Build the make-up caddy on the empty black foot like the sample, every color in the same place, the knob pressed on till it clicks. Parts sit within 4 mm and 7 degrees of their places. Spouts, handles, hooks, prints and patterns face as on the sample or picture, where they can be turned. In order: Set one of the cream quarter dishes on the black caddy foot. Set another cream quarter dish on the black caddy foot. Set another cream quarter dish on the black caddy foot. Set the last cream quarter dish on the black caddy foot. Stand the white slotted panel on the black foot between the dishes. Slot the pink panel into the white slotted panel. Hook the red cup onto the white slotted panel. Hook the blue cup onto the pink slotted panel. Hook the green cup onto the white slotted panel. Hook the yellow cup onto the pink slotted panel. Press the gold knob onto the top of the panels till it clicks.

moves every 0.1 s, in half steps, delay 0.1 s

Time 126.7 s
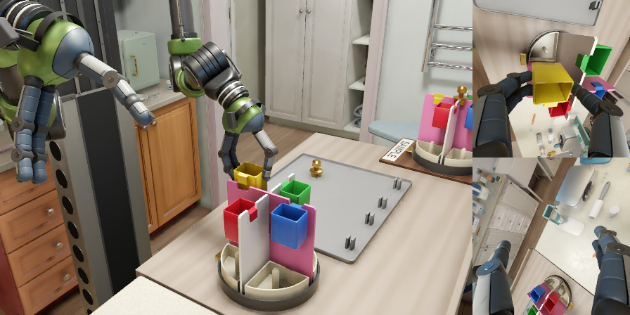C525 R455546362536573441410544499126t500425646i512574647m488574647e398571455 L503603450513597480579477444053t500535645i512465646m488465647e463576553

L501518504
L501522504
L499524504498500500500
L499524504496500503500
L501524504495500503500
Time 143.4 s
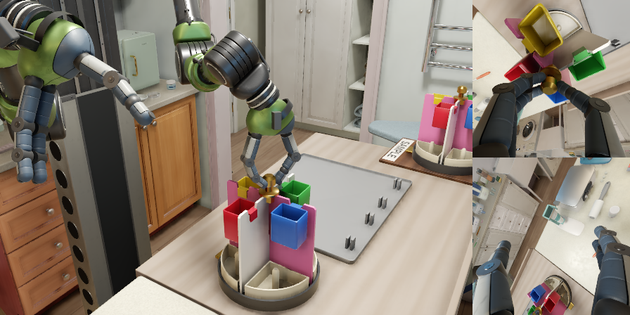C525 R456546362536573441410544499126t500425646i512574647m488574647e398571455 L512598436500598481597505524015t500515643i512483646m488483645e472562523

Lt500478490i500520492m500520493
Lm500519493
Lt500476488i500522491m500521492
L499496504t500473486i500524490m500523490
hold
Lt500486494i500513496m500512496
Lt500501500i500500499m500500501
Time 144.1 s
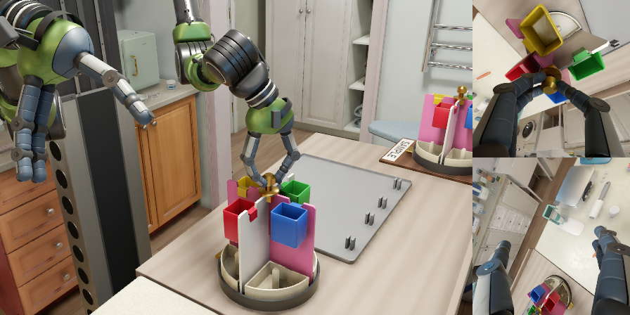C525 R455546362536573441410544499126t500425646i512574647m488574647e398571455 L512598436500598481597505524015t500515643i512484646m488483646e472562524

Lt500502500i500499500m500499500
Lt500502500i500497500m500497500
Lt500503500i500497500m500497499
Lt500507501i500492500m500493500
Lt500508501i500492500m500493500
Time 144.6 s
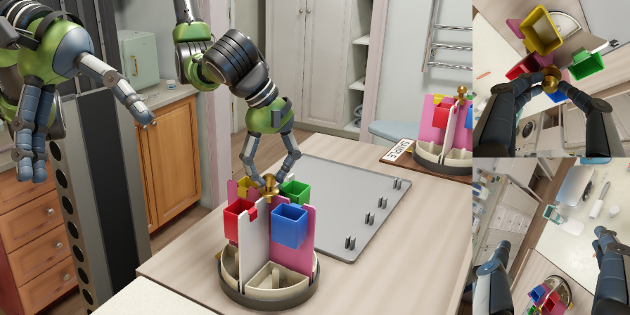C525 R455546362536573441410544499126t500425646i512574647m488574647e398571455 L512597436500598481597505524023t500520644i512480647m488479646e472562524

Li500494500m500495500
Lt500504501
Lm500499500
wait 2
L499480504t500509500i500492500m500492500
L499458504t500517500i500484500m500483500
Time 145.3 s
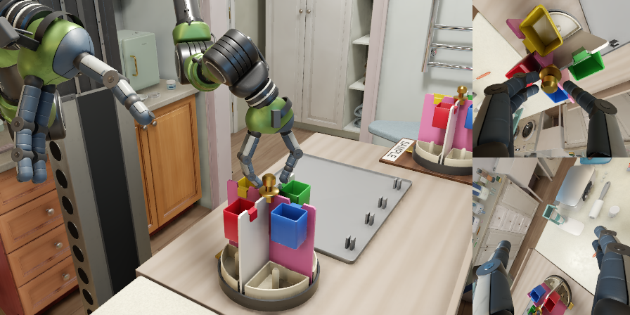C525 R455546362536573441410544499126t500425646i512574647m488574647e398571455 L512597436500598481597505524037t500528646i512473647m488473646e472562524

L498428509t500524500i500476500m500476500
L493410518498500498500t500519500i500480500m500480500
L483406544491500498500
L473416575485500495500
L460436604480500492500
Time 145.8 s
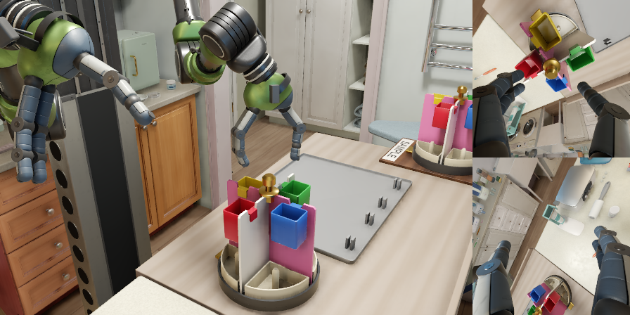C525 R455546362536573441410544499126t500425646i512574647m488574647e398571455 L511587437501598480597504524084t500551646i512450647m488450647e472562523

L455454620478500492500
L454466624478500492500
L457474617480500492500
L463480599482500493500
L471484577487500495500
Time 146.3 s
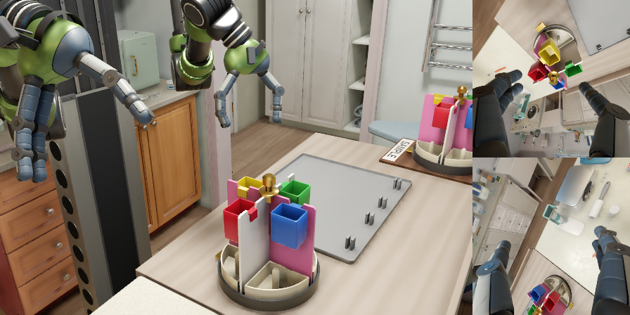C525 R455546362536573441410544499126t500425646i512574647m488574647e398571455 L503574459506594465597503524089t500553646i512447647m488447647e465572542

L481490549
L491494526496500499500
hold
hold
L499500504
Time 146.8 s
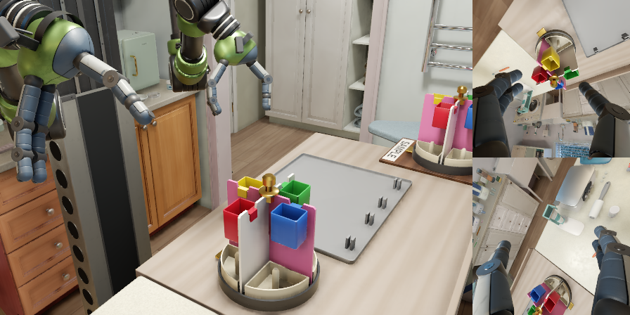C525 R455546362536573441410544499126t500425646i512574647m488574647e398571455 L499572469508591459597502523089t500553646i512447647m488447647e462576553

hold
hold
hold
hold
hold
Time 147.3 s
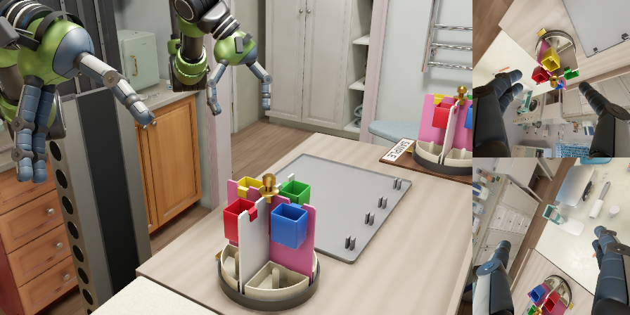C525 R455546362536573441410544499126t500425646i512574647m488574647e398571455 L499573469508591459597502523089t500553646i512447647m488447647e462576553

hold
hold
hold
hold
hold
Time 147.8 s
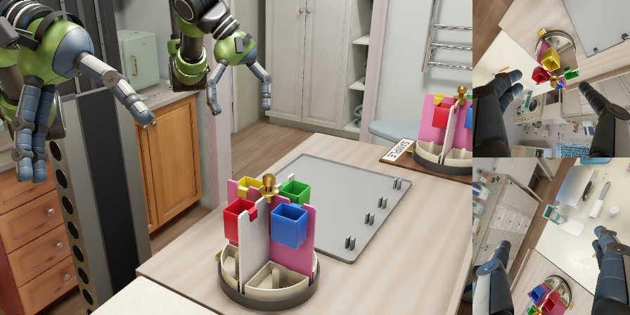C525 R455546362536573441410544499126t500425646i512574647m488574647e398571455 L499573469508591459597502523089t500553646i512447647m488447647e462576553

done
